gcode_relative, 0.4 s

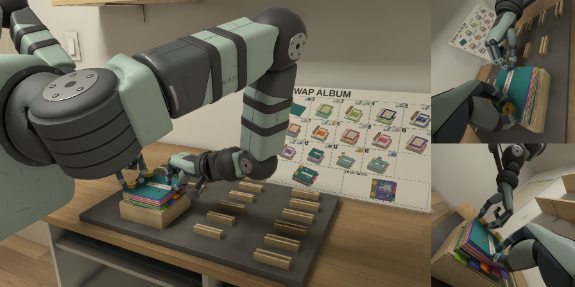R 425 -64 102, 15 53 -83, 22 80 55, 0, tips 13 32 104, 14 48 105, 5 37 62, -8 34 55. L 391 30 102, 0 0 -100, -84 55 0, 17, tips 12 -24 104, 20 -54 105, 5 -53 106, -8 -34 51. Base. Camera -209 -526 470, 83 45 -33, 47 -88 -3

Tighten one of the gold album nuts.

T1 G91 G1 X0.1 Y0.1 Z0.0 A0.0 B0.0 C0.0 S3.7
T2 G91 G1 X0.7 Y0.7 Z-0.2 A-0.2 B-0.4 C-22.0 S1.3
T2 M100 (thumb) -0.1 -2.0 -0.9
T2 M100 (index) 0.1 1.0 -0.3
T2 M100 (ring) 0.0 -1.0 -1.0
